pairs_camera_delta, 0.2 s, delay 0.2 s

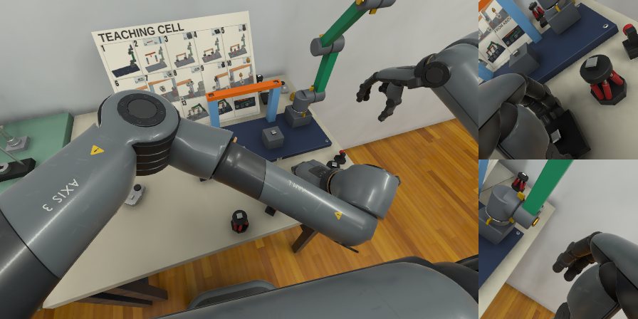R 360 -144 584, 0 59 81, -28 -78 56, 64, tips 17 6 124, 27 87 125, 6 87 125, -13 40 66. L 180 78 568, 0 58 81, 40 74 -53, 48, tips 16 -14 123, 26 -78 124, 6 -78 124, -13 -40 61. Base. Head -11 54. Camera 522, 0 -58 -81

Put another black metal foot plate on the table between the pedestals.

R: position x=+0 y=+0 z=+1 grip=-1 thumb thumb_x=+0 thumb_y=+0 thumb_z=+0 index index_x=+0 index_y=-1 index_z=+0 middle middle_x=+0 middle_y=+0 middle_z=+0 ring ring_x=+0 ring_y=+1 ring_z=+0 | L: position x=-7 y=-9 z=-8 rotation rx=-0.5 ry=-0.1 rz=+0.3 grip=-15 thumb thumb_x=+3 thumb_y=-39 thumb_z=-11 index index_x=-2 index_y=+22 index_z=-5 middle middle_x=+0 middle_y=+21 middle_z=-6 ring ring_x=+0 ring_y=-1 ring_z=-4
